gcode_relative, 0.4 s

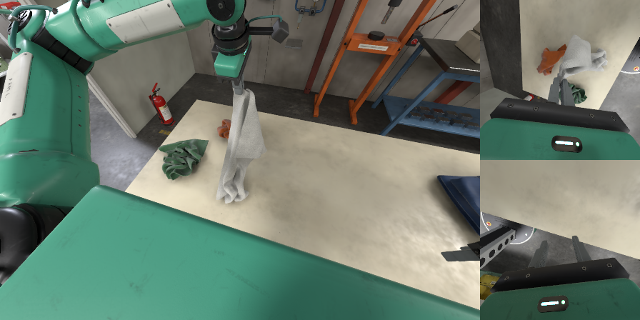R 328 -499 1021, 1 0 -100, 48 -88 0, 50. L 513 144 1250, 33 -1 -94, -94 0 -33, 5. Base. Head 17 54. Camera 123 20 1490, 55 17 -82, 30 -95 0

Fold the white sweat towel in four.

T2 G91 G1 X13.5 Y-17.5 Z67.3 A-0.2 B-7.9 C0.1 S4.7
